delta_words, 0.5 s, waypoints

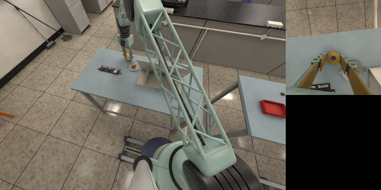R -155 764 870, 0 100 0, 87 0 -50, 57. Base. Camera 1629, 0 88 48, 100 0 0

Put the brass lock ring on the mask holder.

R right 34 up 52 near 61 ccw 17 close 8
